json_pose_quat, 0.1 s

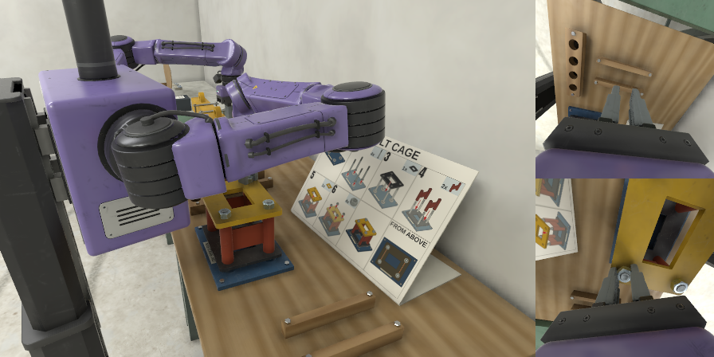R 349 25 161, 0 0 -100, -97 -25 0, 23. L 460 306 212, 0 0 -100, 100 -9 0, 20. Base. Camera -34 -681 538, 48 77 -43, 85 -53 -1
{"right": {"position": [0.349, 0.025, 0.161], "rotation": [0.001, 0.790, -0.613, -0.001], "gripper": 0.023}, "left": {"position": [0.460, 0.306, 0.212], "rotation": [0.000, 0.740, 0.673, -0.001], "gripper": 0.020}, "base": [0.000, 0.000, 0.000]}

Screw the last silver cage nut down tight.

{"right": {"position": [0.348, 0.026, 0.162], "rotation": [0.001, 0.708, -0.706, -0.001], "gripper": 0.000}}
